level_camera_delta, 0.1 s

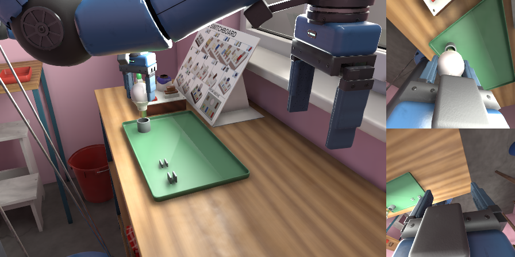R 156 178 361, 0 100 0, 17 0 -99, 94. L -160 335 858, 0 100 0, 92 0 -40, 59. Base. Camera 457, -1 46 89, 100 2 0

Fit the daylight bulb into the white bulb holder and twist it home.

R500500500 L506468531500491500495 B500500500
